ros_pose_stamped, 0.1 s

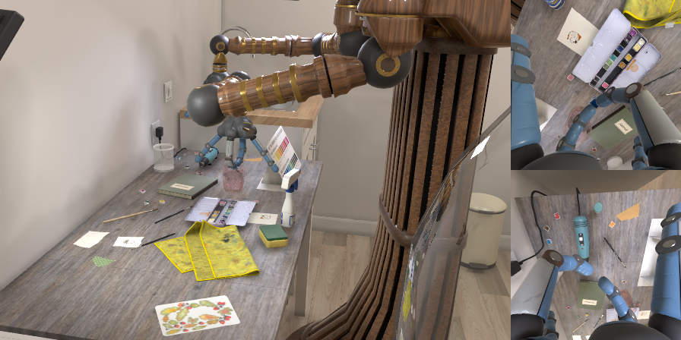R 561 -661 213, 0 0 -100, -55 84 0, 21, tips 0 -20 163, 144 0 160, 0 20 163, -146 0 157. L 462 -215 142, 2 7 -100, 28 96 8, 9, tips 0 14 163, 141 0 162, 0 -14 164, -138 0 164. Base. Camera 342 1567 749, 3 -95 -33, -100 -4 3
right_pose: {position: {x: 0.5609, y: -0.6608, z: 0.2134}, orientation: {x: 0.285, y: -0.958, z: -0.002, w: 0.001}}
right_gripper: {position: 0.0205}
right_thumb: {thumb_x: 0.0000, thumb_y: -0.0202, thumb_z: 0.1626}
right_index: {index_x: 0.1435, index_y: 0.0000, index_z: 0.1598}
right_middle: {middle_x: -0.0001, middle_y: 0.0200, middle_z: 0.1628}
right_ring: {ring_x: -0.1459, ring_y: 0.0000, ring_z: 0.1575}
left_pose: {position: {x: 0.4624, y: -0.2148, z: 0.1420}, orientation: {x: 0.143, y: 0.989, z: 0.038, w: 0.005}}
left_gripper: {position: 0.0091}
left_thumb: {thumb_x: 0.0000, thumb_y: 0.0142, thumb_z: 0.1633}
left_index: {index_x: 0.1408, index_y: 0.0000, index_z: 0.1622}
left_middle: {middle_x: 0.0001, middle_y: -0.0144, middle_z: 0.1635}
left_ring: {ring_x: -0.1376, ring_y: 0.0000, ring_z: 0.1642}
base: {forward: 0.0000, left: 0.0000, turn_left: 0.000}

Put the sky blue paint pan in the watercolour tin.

right_pose: {position: {x: 0.5609, y: -0.6601, z: 0.2142}, orientation: {x: 0.285, y: -0.958, z: -0.001, w: 0.001}}
right_thumb: {thumb_x: 0.0000, thumb_y: -0.0199, thumb_z: 0.1619}
right_index: {index_x: 0.1474, index_y: 0.0000, index_z: 0.1559}
right_middle: {middle_x: -0.0001, middle_y: 0.0198, middle_z: 0.1624}
right_ring: {ring_x: -0.1464, ring_y: 0.0000, ring_z: 0.1575}
left_pose: {position: {x: 0.4828, y: -0.1558, z: 0.1413}, orientation: {x: 0.121, y: 0.992, z: 0.045, w: 0.010}}
left_gripper: {position: 0.0000}
left_thumb: {thumb_x: 0.0000, thumb_y: 0.0121, thumb_z: 0.1624}
left_index: {index_x: 0.1411, index_y: 0.0000, index_z: 0.1624}
left_middle: {middle_x: 0.0002, middle_y: -0.0115, middle_z: 0.1615}
left_ring: {ring_x: -0.1373, ring_y: 0.0000, ring_z: 0.1645}
base: {forward: 0.0000, left: 0.0002, turn_left: 0.000}
